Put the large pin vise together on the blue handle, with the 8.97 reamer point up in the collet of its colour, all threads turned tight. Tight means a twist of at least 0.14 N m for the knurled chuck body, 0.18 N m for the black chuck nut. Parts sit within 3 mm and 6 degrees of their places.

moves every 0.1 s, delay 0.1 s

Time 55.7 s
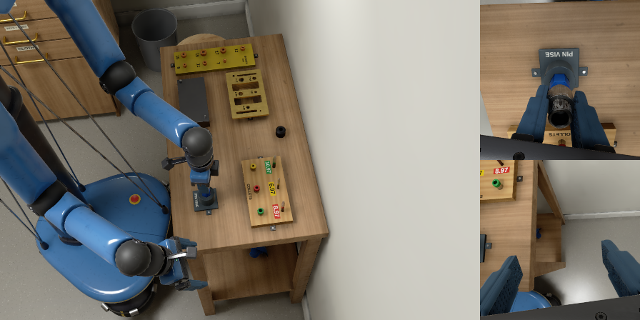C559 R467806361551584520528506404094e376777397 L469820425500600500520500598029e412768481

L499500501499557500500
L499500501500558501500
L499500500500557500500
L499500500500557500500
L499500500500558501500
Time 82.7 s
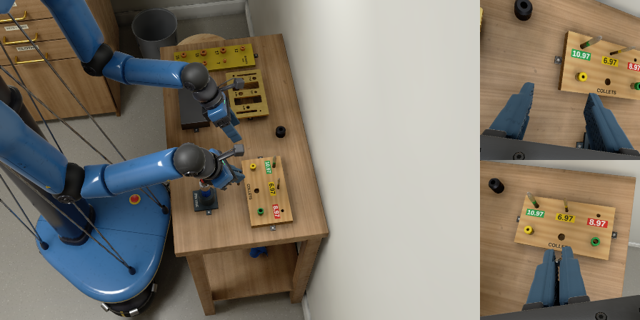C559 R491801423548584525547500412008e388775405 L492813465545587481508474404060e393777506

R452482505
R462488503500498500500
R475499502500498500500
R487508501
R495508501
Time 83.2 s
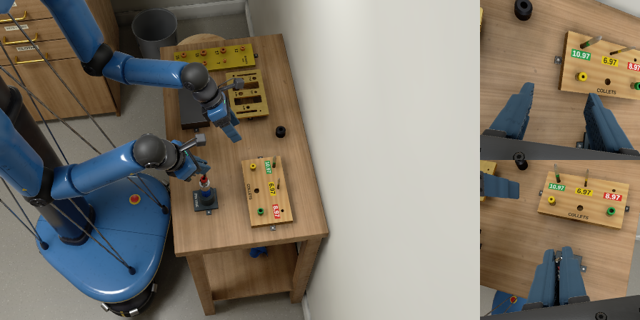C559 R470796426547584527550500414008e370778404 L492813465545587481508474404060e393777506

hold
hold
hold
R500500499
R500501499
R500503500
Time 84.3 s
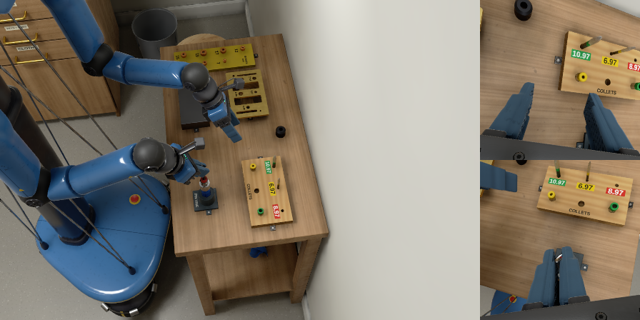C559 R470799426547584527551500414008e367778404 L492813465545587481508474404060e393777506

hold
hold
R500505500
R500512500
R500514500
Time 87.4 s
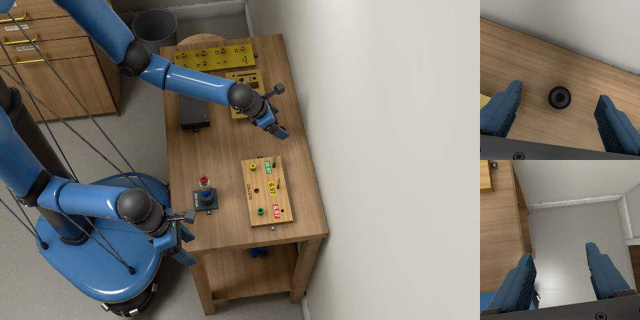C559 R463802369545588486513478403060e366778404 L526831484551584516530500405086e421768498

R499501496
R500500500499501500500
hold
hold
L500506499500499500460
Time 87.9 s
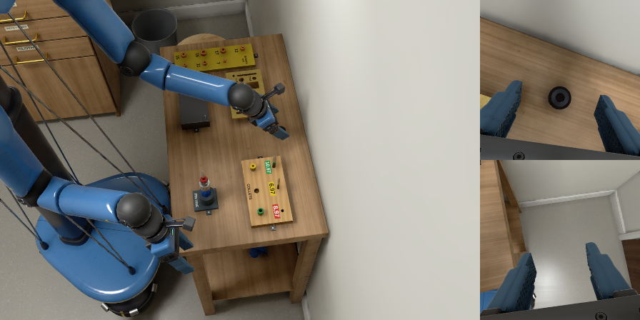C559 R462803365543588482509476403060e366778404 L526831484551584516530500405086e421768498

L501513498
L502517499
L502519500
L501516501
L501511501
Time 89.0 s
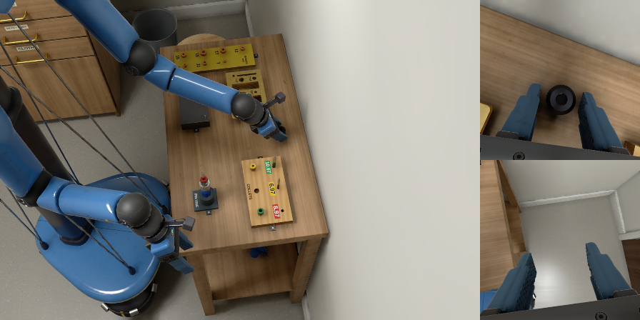C559 R462803365543588482509476403060e366778404 L527842483551584517531500405046e425766497

L499500500500500500460
L499499500500500500469
hold
hold
L500500500
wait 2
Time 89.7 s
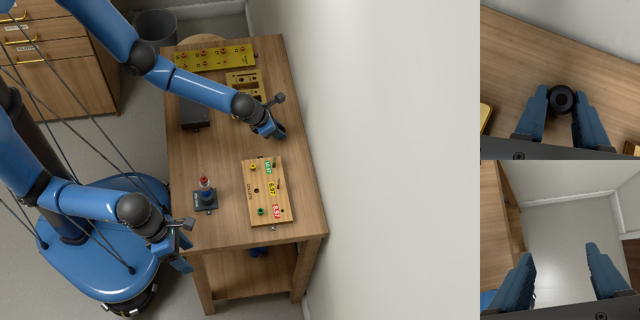C559 R462803365543588482509476403060e366778404 L527842483551584517531500405031e425766497

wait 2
L500489499
L499477496500501499500
L496471484500505500500
L492469470500509500500
L487469459500512500500
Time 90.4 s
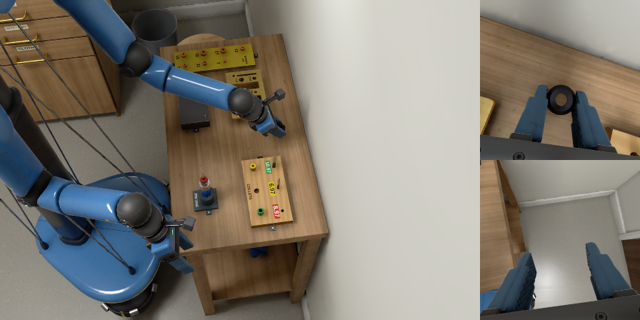C559 R462803365543588482509476403060e366778404 L526832478552584514526500403031e422768497

L483470456500513500500
L480471456500514500500
L477471457500514500500
L474472458500514501500
L472471460500515501500
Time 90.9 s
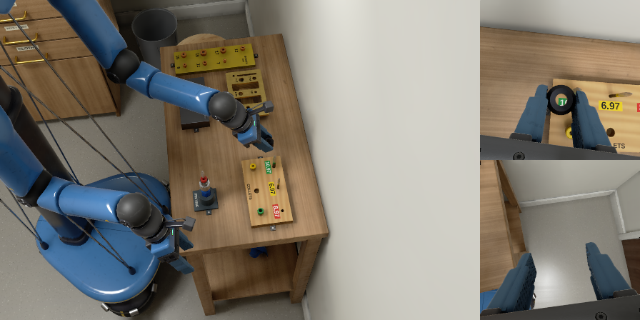C559 R462803365543588482509476403060e366778404 L514816455554584501500500400031e413771494

L468471462500515500500
L466472464500516500500
L463472466499516500500
L462473469499516500500
L465477473500514500500
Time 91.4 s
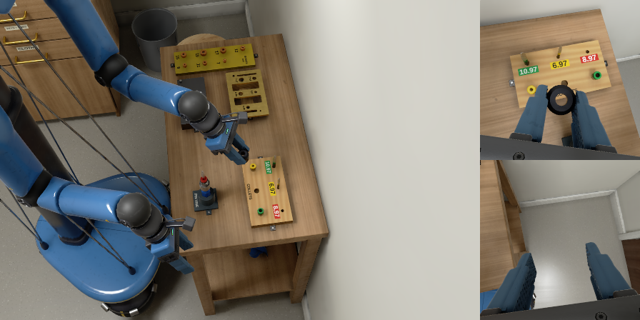C559 R462803365543588482509476403060e366778404 L495800435552584484471500404031e405773493

L469482478500512500500
L477491483500508500500
L486499487
L494502493
L498501498
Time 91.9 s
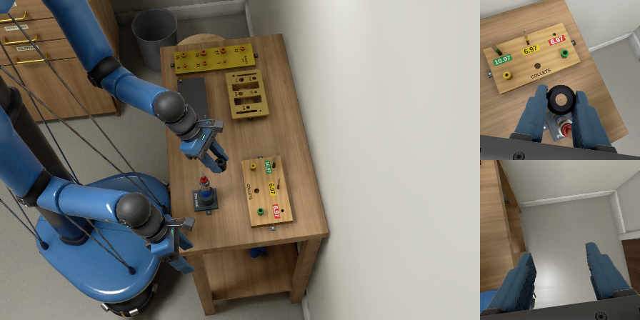C559 R462803365543588482509476403060e366778404 L482794426549584477457501410031e400774492

hold
L500499500
hold
hold
L491500499
L481500498500501500500
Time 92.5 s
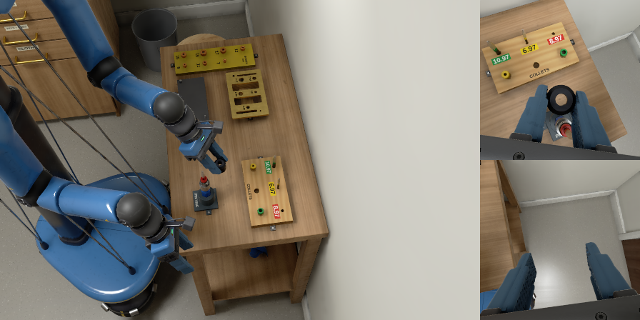C559 R462803365543588482509476403060e366778404 L481794426549584477457500410031e400774492

L476500498
L476500498
L482501498
L489503499
L495506500
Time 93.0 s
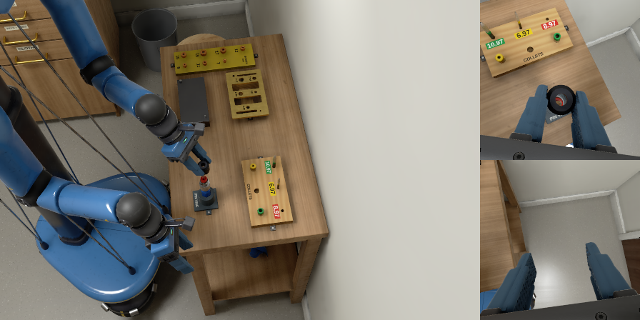C559 R462803365543588482509476403060e366778404 L470795425549584477456500410031e395776496

L498510500
R500500500 L500516500
L500521500
L499523500
L499522500
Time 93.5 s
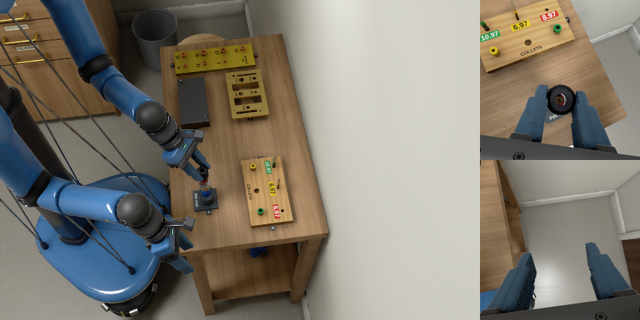C559 R462803365543588482509476403060e366778404 L469804425549584477456500410031e392776498

L500517500
L500512500
L500509500
L499507500
L499503500
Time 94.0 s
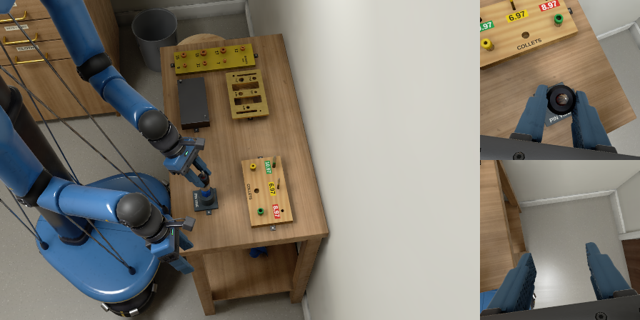C559 R462803365543588482509476403060e366778404 L469812425549584477456500410031e391777500

L499501500
hold
hold
L500500500500500500500
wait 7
L500500500500500500510
L500500500500500500509
hold
hold
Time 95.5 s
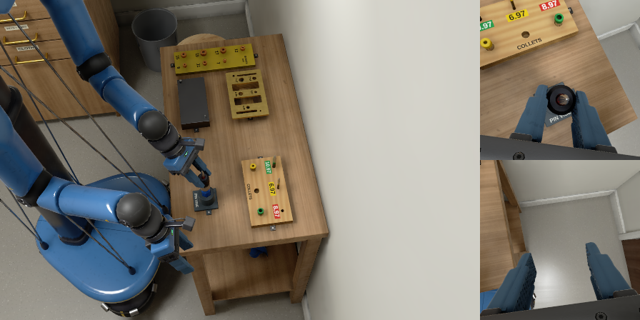C559 R462803365543588482509476403060e366778404 L469812425549584477457501410032e391777500

L500500500501500503500
L500502500505500512500
L500503500509500521500
L500503500511500526500
L499503500512500527500
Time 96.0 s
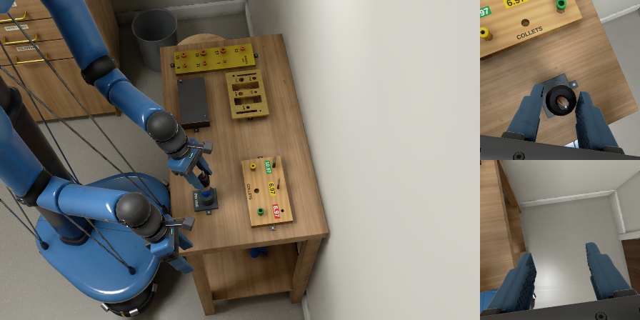C559 R461803365543588482509475403060e366778404 L469813425534593484457500410040e397775493

L499501500510500522500
L499499501506495516500
L499499501503474509500
L499499501501454502500
L499500500500447500500
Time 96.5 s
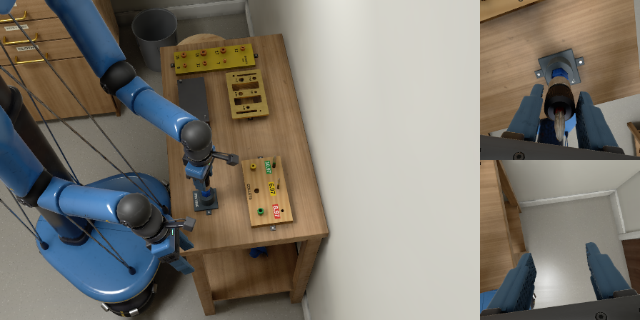C559 R462804364543588482509476403060e366778404 L469814425500600500473500404040e413767481

L500500500500445500500
L500500500500445500500
L500500500500445500500
L500500500500445500500
L500499500500444500500
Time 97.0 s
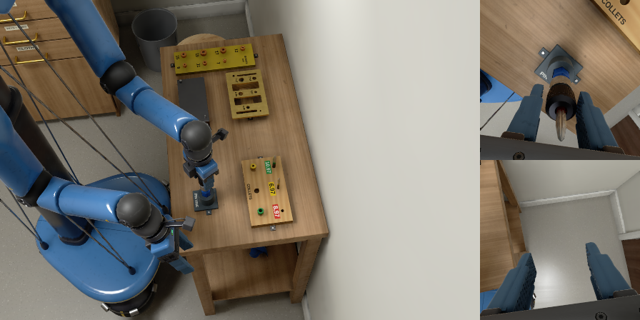C559 R462804365543588482509476403060e366778404 L469814425500600500569500428040e412767481

L499499500500445500500
L499500500500445500500
L500500500500445501500
L500500500500445501500
L500500500501445500500
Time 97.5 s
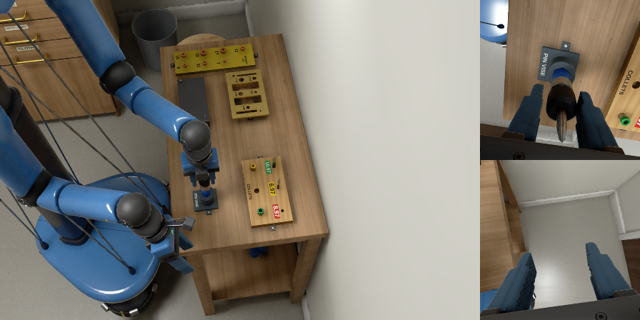C559 R462803365543588482509476403060e366778404 L468814425500600500599500514040e412767481

L500500500501445500500
L500499500500445500500
L500499501500445500500
L500500501500445500500
L500500500500445500500
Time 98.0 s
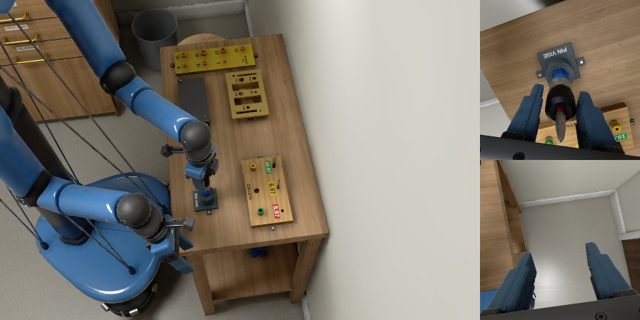C559 R462803365543588482509476403060e366778404 L468814425500600500526500596040e412767481

L500500500500445500500
L500500500500445500500
L500500500500445500500
L500499500500445500500
L500499500500445500500
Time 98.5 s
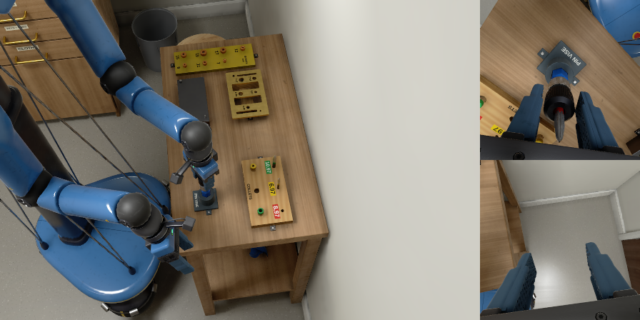C559 R462803365543588482509476403060e366778404 L469814425500600500429500571040e412767481

L500500500500448500460
L500500500500462500500
L499500500500477500500
L499500500500489500500
hold
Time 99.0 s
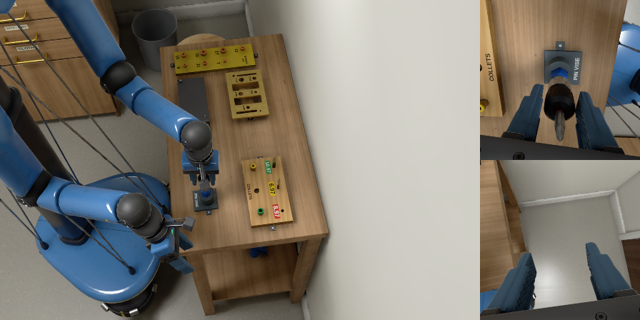C559 R462803365543588482509476403060e366778404 L469814425500600500400500499039e412767481

hold
hold
hold
L500500500500525500500
L500501500500549500500
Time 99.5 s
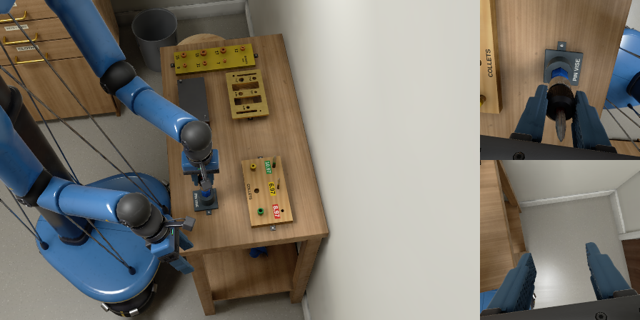C559 R462803365543588482509476403060e366778404 L469814425500600500400500496031e412767481

L500501500500557500500
L499501500500558500500
L499501500500558500500
L499501500499557500500
L499501500499557501500
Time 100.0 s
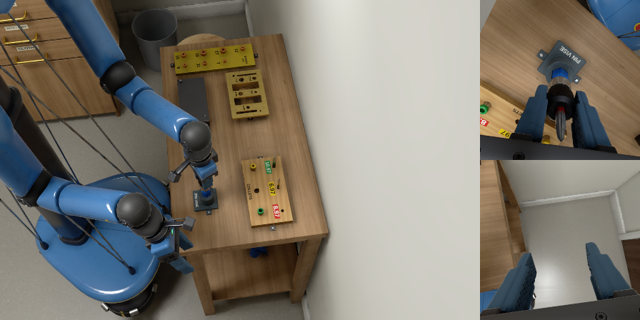C559 R462803365543588482509476403060e366778404 L469814425501600500454500589031e412767481

L499501500500558501500
L499501500500558500500
L499501500500557500500
L499501500500557500500
L499500500500558501500
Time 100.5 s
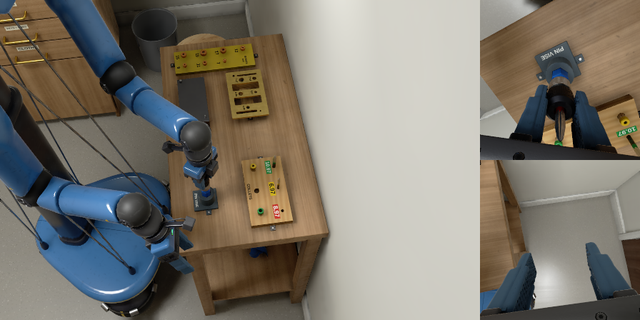C559 R462803365543588482509476403060e366778404 L469814425501600500558499582031e412767481

L499500500500558501500
L499500500499558501500
L499500500499557501500
L499500500500558500500
L499500499500558500500
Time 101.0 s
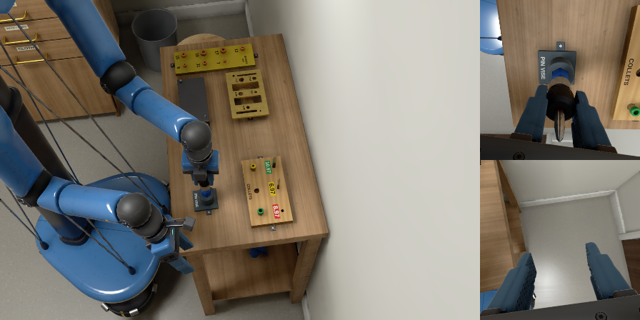C559 R462803365543588482509476403060e366778404 L469814425500600500599500486031e412767481

L499500500500558501500
L499500500500558501500
L499500500500557501500
L499500500500557500500
L499500500500558500500
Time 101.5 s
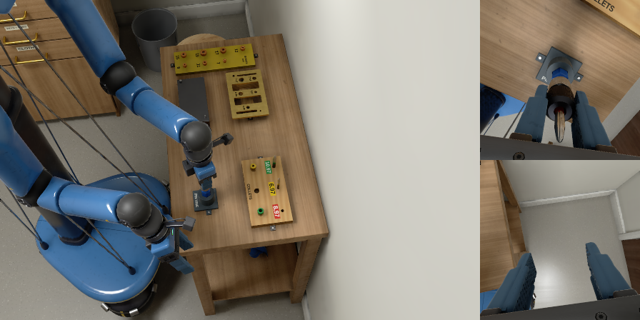C559 R462803365543588482509476403060e366778404 L469814425501600500532500405031e412767481

L499500500500558501500
L499500500500554501510
L499500500500533501509
L499500500500511500500
L500499500499502500500
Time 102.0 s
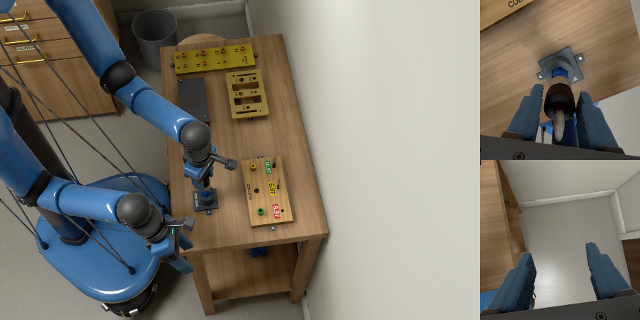C559 R462803365543588482509476403060e366778404 L468814425500600500450500413041e412767481

L500499500500496500500
L500500500500476500500
L500500500500455500500
L500500500500446501500
L500499500500445500500
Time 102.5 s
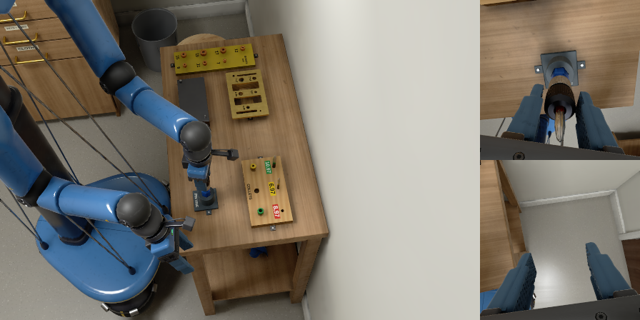C559 R462803365543588482509476403060e366778404 L468814425500600500494500400040e412767481

L500499500500444500500
L500500500500444500500
L500500500500444500500
L500500500500445500500
L500500500500444500500
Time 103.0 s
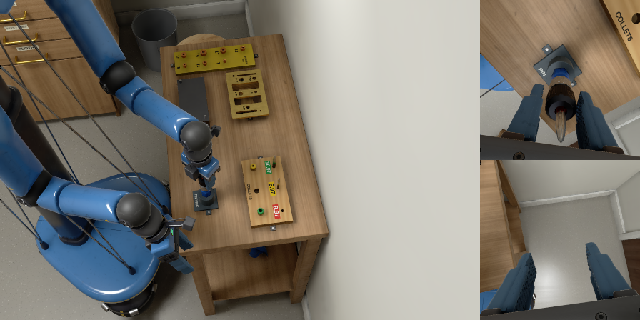C559 R462803365543588482509476403060e366778404 L468814425500600500584500446040e412767481

L500500500500444501500
L500500500500445501500
L500499500500445500500
L500499500500444500500
L499500500500444500500
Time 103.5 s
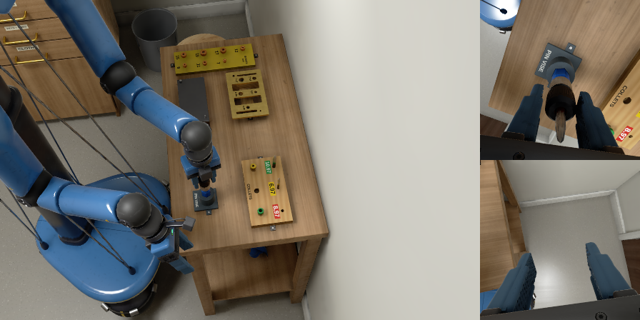C559 R462803365543588482509476403060e366778404 L469814425500600500588500547040e412767481

L500500501500444500500
L500500500500445500500
L500500500500444501500
L500499500500444501500
L500499500500444500500
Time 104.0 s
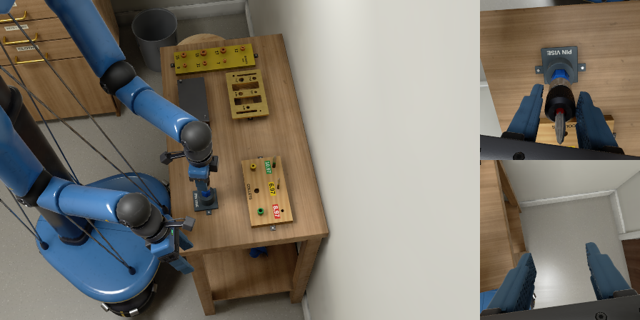C559 R462803365543588482509476403060e366778404 L469814425500600500501500600040e412767481

L500500500500445500500
L499500500500445500500
L499500500500444500500
L500500500500444500500
L500500500500447500460
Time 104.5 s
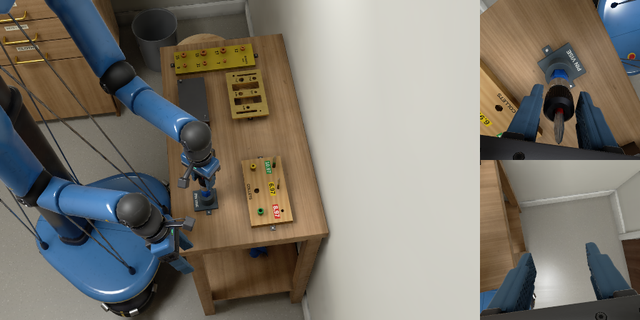C559 R462803365543588482509476403060e366778404 L468814425500600500413500550040e412767481

L500499500500460500500
L500499500500475500500
L500500500500488500500
hold
hold
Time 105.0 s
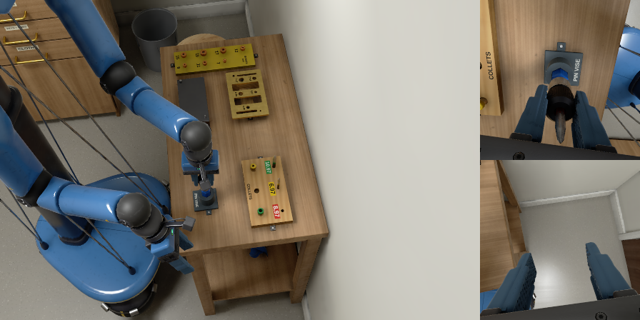C559 R462803365543588482509476403060e366778404 L469814425500600500400500499031e412767481

hold
hold
L499500501500524500500
L499500501500549500500
L500500500500557500500
L500500500500557500500
